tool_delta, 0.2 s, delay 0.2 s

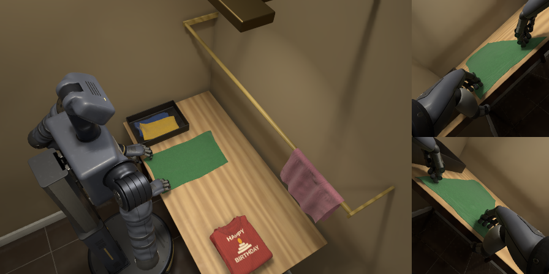R -174 1444 716, 25 94 23, 69 -34 64, 50, tips 15 14 124, 21 79 125, 4 79 125, -13 80 122, -28 82 110. L -274 1442 891, 34 94 9, -91 35 -24, 49, tips 15 -15 124, 21 -79 125, 4 -79 125, -13 -79 121, -28 -81 110. Base. Camera 2248, 3 81 59, 100 -4 0

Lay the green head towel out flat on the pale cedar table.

R500499502500500500501t500501500i500500500m500501500r500499500l500500500 L500501503500500500501t500500500i500500500m500500500r500500500l500500500
